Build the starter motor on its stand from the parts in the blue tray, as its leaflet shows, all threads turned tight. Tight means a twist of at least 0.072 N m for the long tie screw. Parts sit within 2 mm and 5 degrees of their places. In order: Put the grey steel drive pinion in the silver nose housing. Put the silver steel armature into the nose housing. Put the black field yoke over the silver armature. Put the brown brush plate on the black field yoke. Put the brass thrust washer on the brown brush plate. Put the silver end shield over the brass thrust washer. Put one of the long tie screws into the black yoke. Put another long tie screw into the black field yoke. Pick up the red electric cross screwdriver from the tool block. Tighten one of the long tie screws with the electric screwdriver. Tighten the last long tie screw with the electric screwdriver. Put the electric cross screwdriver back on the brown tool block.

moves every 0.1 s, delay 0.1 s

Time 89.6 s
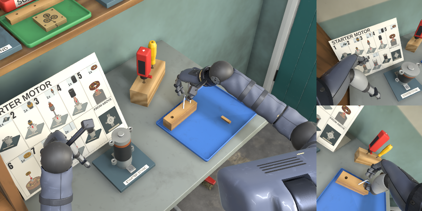C549 R527756488493599507432490572020t515530624i524564625m506564626r490540566l478540559e610728421 L445733412528592527569500427096t515512623i521394624m504394625r487393622l472396602e446745324

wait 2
Rt500506500i500495500m500494500
hold
Ri500495500m500494500
Rt500505500i500494500m500494500
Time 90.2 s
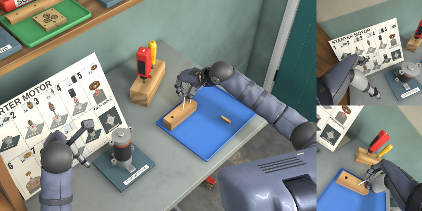C549 R527756488493599507432490572010t515534625i524560626m506559626r490540566l478540559e610728421 L445733412528592527569500427096t515512623i521394624m504394625r487393622l472396602e446745324

Rt500504500i500495500m500494500
Rt500505500i500494500m500494500
Rt500501500i500494500m500495500
Rt500503499i500498499m500499499r500500499l501500499
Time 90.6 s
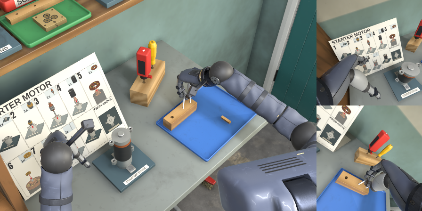C549 R527756488493599507432490572002t515537625i524555626m507554626r490540566l478540559e610728421 L445733412528592527569500427096t515512623i521394624m504394625r487393622l472396602e446745324

Rr500500498l501500498
Rr500500497
Ri499500499m500499499l500500498
hold
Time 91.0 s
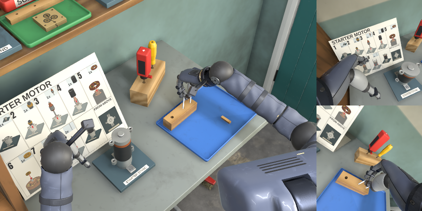C549 R527756488493599507432490572001t515538625i524555625m507554626r490540564l479540558e610728421 L445733412528592527569500427096t515512623i521394624m504394625r487393622l472396602e446745324

hold
R500489499
R500478500
R500471500
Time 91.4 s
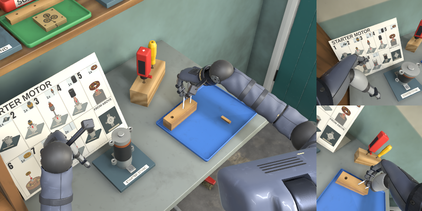C549 R527753488493599507432490572002t515538625i524555625m507554625r490540563l479540557e610727421 L445733412528592527569500427096t515512623i521394624m504394625r487393622l472396602e446745324

R499469498
R493468492
R486468485
R477471475
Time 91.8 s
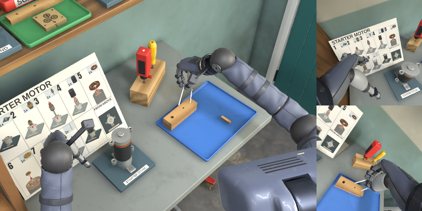C549 R525740486493599507432490572002t515538625i524555625m507554625r490540563l479540557e608723424 L445733412528592527569500427096t515512623i521394624m504394625r487393622l472396602e446745324

R470474468
R467476465
R467477465e476490505
R468477465
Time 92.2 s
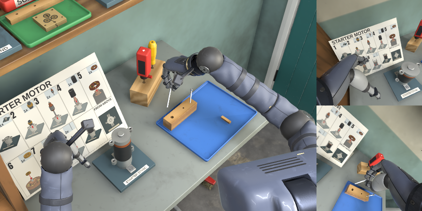C549 R512729473493599508432490572002t515538625i524555625m507554625r490540563l479540557e601720426 L444733412528592527569500427096t515512623i521394624m504394625r487393622l472396602e446745324

R468477465
R467476465
R467476465
R467476465
